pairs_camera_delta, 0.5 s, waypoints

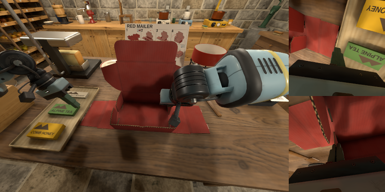R 115 37 427, 4 31 95, -100 -4 5, 2. L -303 39 427, 37 67 64, -93 21 31, 0. Base. Head 0 46. Camera 390, 0 -69 -72

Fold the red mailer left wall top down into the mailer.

R: position x=+1 y=+9 z=+2 rotation rx=+2.6 ry=-0.2 rz=+0.0 grip=-1 | L: position x=+1 y=+0 z=+1 rotation rx=+0.0 ry=-0.2 rz=+0.2 | base forward=+0 left=+0 turn_left=+0.0 | head pan=+0.1 tilt=+0.1
